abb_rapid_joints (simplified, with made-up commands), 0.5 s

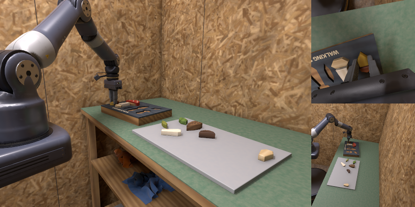R joints -25 58 61 0 62 32, 578 247 62, 0 0 -100, 12 99 0, 25. Torso joints 499. Camera -89 -609 286, 75 62 -22, 64 -77 0
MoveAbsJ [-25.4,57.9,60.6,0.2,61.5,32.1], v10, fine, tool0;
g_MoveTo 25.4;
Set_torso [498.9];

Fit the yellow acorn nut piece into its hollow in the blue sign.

MoveAbsJ [-25.4,58.4,60.8,0.1,60.8,32.1], v20, fine, tool0;
g_MoveTo 16.6;
